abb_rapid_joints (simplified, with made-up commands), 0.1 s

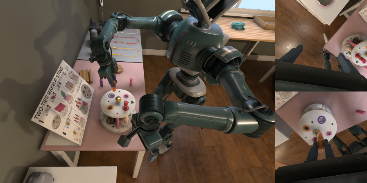R joints 96 16 -90 73 -70 91 99, 489 -17 287, -20 16 -97, -65 -76 1, 20. L joints 107 53 -99 82 -81 96 -151, 514 339 324, 0 0 -100, 0 -100 0, 110. Torso joints 444. Base. Camera 664 507 836, -35 -57 -74, -89 45 8
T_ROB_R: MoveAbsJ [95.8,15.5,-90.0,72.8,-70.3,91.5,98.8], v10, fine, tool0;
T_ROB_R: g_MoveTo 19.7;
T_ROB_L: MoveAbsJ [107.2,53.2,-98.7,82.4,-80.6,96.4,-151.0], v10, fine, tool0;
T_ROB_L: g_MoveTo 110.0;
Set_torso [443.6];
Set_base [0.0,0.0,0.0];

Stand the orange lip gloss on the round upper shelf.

T_ROB_R: MoveAbsJ [95.1,6.2,-90.4,57.7,-71.2,92.3,93.0], v800, fine, tool0;
T_ROB_R: g_MoveTo 13.7;
Set_base [-0.1,-0.1,0.0];
